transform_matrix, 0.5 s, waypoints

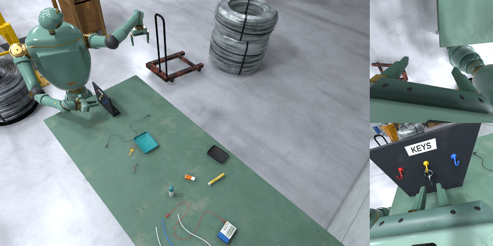R 509 132 99, -29 86 -43, 95 32 0, 26. L 187 580 301, 0 0 -100, 0 -100 0, 110. Base. Camera 1810 156 1305, -57 31 -76, 41 91 6
right matrix: -0.136 0.948 -0.288 0.509 0.406 0.319 0.856 0.132 0.904 0.000 -0.428 0.099; gripper: 0.026
left matrix: 1.000 0.000 -0.001 0.187 0.000 -1.000 0.000 0.580 -0.001 0.000 -1.000 0.301; gripper: 0.110
base: 0.000 0.000 0.000

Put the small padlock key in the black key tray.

right matrix: -0.134 0.948 -0.289 0.498 0.396 0.318 0.861 0.161 0.908 0.001 -0.418 0.096
left matrix: 1.000 0.000 -0.001 0.186 0.000 -1.000 0.000 0.580 -0.001 0.000 -1.000 0.301
